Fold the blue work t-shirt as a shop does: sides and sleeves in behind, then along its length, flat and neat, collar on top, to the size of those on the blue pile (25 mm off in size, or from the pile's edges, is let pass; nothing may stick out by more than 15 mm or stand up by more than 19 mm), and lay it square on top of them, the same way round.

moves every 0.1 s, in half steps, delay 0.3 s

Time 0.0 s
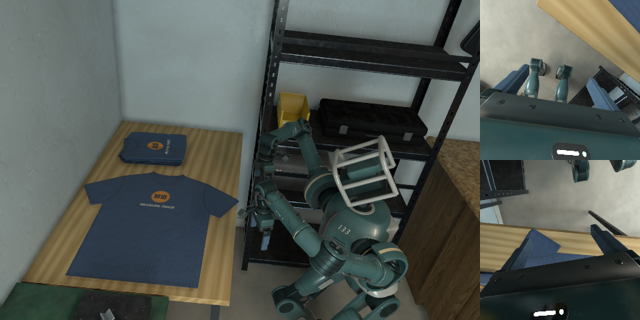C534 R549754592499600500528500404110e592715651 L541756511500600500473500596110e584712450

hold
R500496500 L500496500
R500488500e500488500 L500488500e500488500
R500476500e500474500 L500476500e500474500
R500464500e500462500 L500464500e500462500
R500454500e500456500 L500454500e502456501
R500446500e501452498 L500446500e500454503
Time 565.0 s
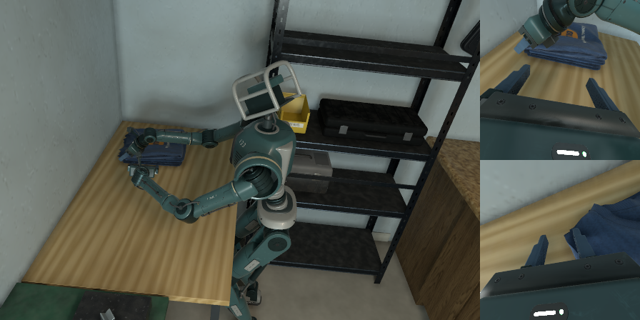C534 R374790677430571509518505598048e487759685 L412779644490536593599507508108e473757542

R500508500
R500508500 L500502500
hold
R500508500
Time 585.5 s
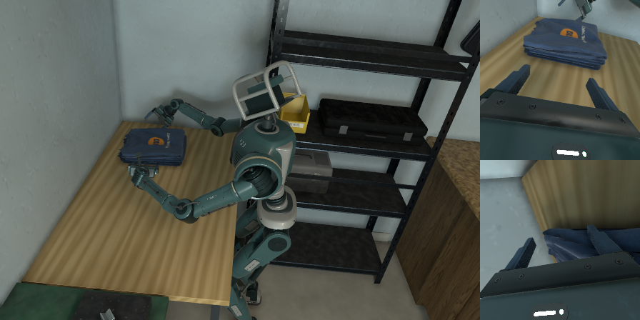C534 R398784757431572512571570491099e498753708 L412779644490536593599507508108e473757542

R501480508500500497500
R502478507
R502476507500500497500
R502476504
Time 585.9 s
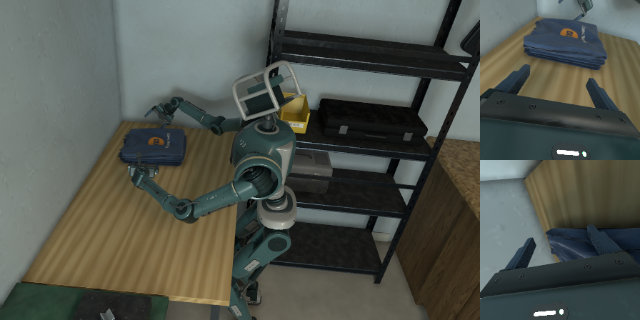C534 R398780758432572512572569491099e497750709 L412779644490536593599507508108e473757542

R503476500500500497500
R503476497e494498498
R504476495
R504482493498498499500
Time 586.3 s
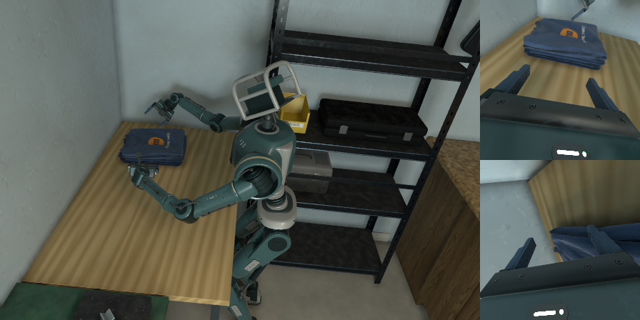C534 R399776759433573512573568491099e497748710 L412779644490536593599507508108e473757542

R504486495
R503488497
R503492497501498498500
hold
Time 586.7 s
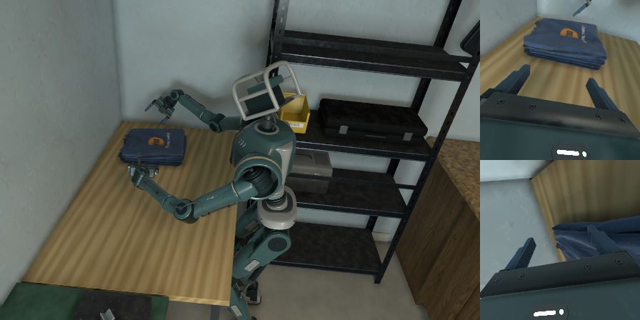C534 R400772758434574511574567491099e496748709 L412779644490536593599507508108e473757542

R500500500500500500500
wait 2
R494500500500500503500
R489500504500502506503
R484500507501504508500
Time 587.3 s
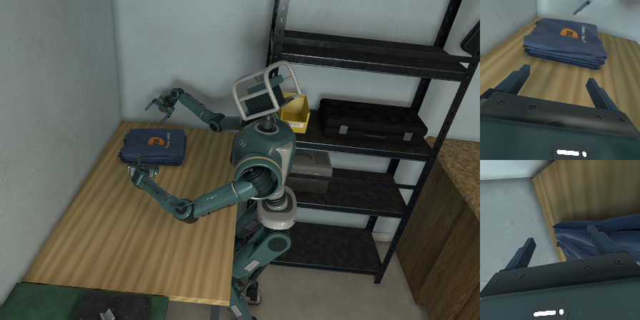C534 R400771758434574511574567492099e497748710 L412779644490536593599507508108e473757542

R478502510502506510500
R473502513504508514500
R467504517504510517504
R467506520503510518500
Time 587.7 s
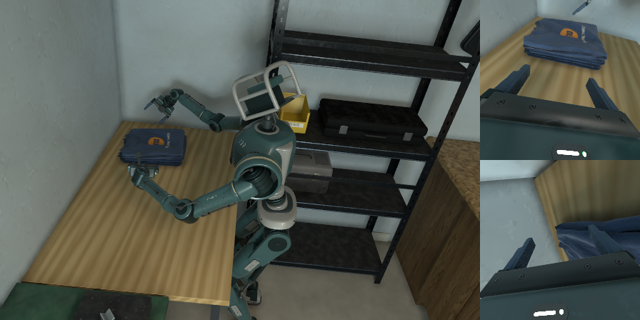C534 R398771759431571513571570491102e495747709 L412779644490536593599507508108e473757542

R469510518503510521503
R476518516504508520500
R481526516504506517500
R487528512504506514500
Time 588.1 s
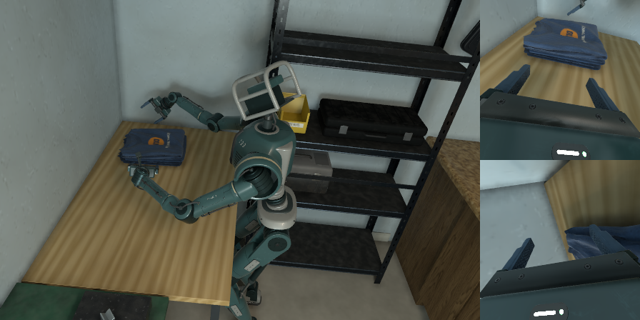C534 R391772762424562519561578488109e493746707 L412779644490536593599507508108e473757542

R491530508503504508500
R493528502502502504500
R491522498
R493518496
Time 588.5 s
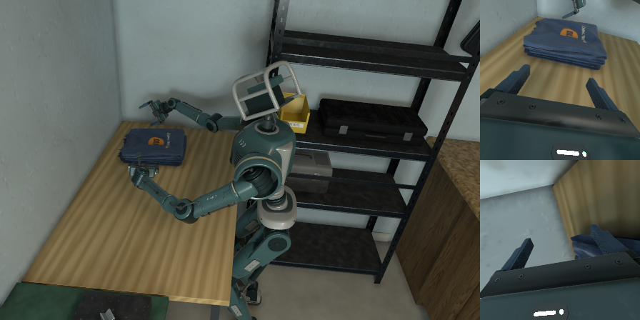C534 R387777765418552524551585487109e492747705 L412779644490536593599507508108e473757542

R495510496
R497504497
hold
hold
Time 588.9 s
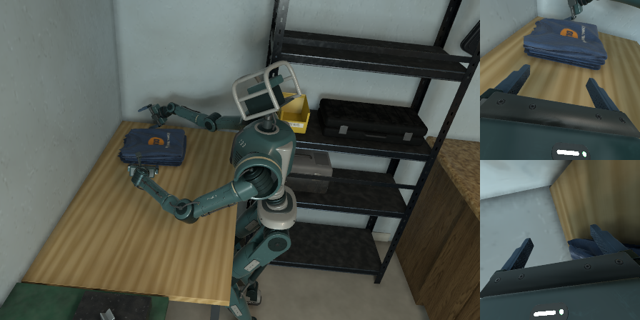C534 R386781764418551525550586487109e490744705 L412779644490536593599507508108e473757542

hold
R500500497
hold
R497502495
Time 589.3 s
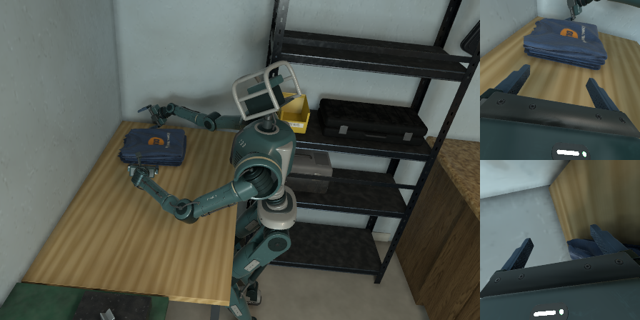C534 R385782764418551525550586487109e489744705 L412779644490536593599507508108e473757542

R495502493
R494502492
R494500492
R493500489
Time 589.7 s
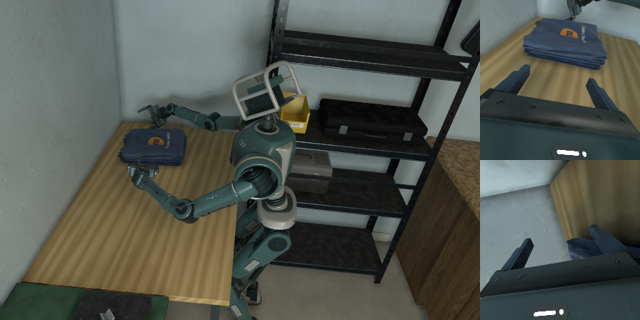C534 R385782763418551525550586487109e489744704 L412779644490536593599507508108e473757542

R495498488
R496500486
R495498488
R495496488
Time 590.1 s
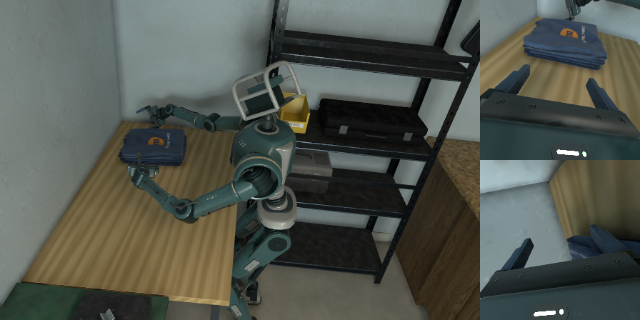C534 R383782761418551525550586487109e489746703 L412779644490536593599507508108e473757542

R496496489
R498498487
R498498487
R498498487
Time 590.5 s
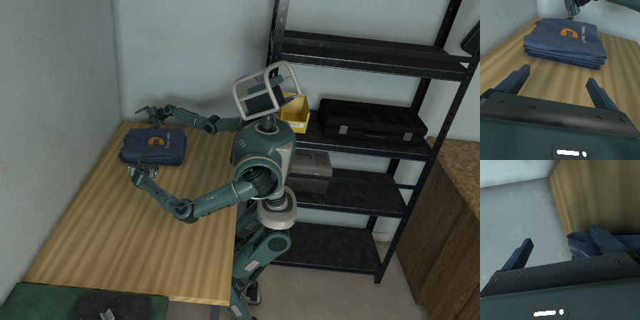C534 R383781758418551525550586487109e490748702 L412779644490536593599507508108e473757542

R498500490
R498502493
R498502496
hold
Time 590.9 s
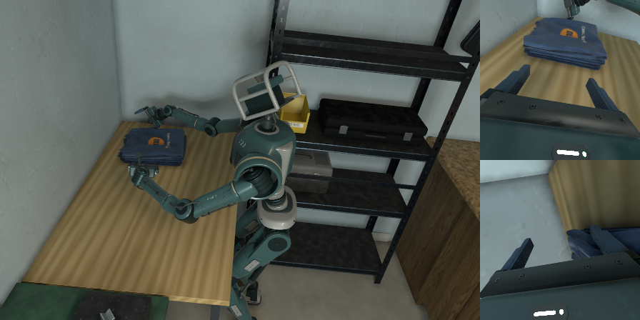C534 R382781756418551525550586487109e490750701 L412779644490536593599507508108e473757542

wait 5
R500498500
R500492503
R500486506
R502480507
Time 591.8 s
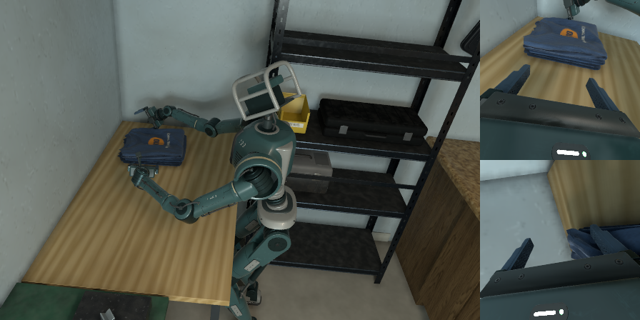C534 R382781755418551525550586487109e491751701 L412779644490536593599507508108e473757542

R502474507
R502472507500498497500
R503470505500498494500
R509470505498496493500
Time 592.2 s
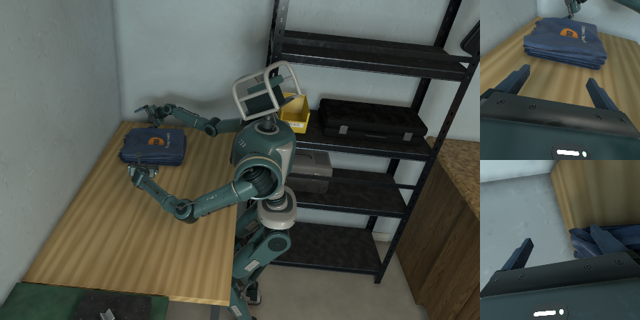C534 R383776757418552525550586487109e491750702 L412779644490536593599507508108e473757542

R515472505497496492500
R519472503498496490500
R521478500498494487500
R527482499498494487500
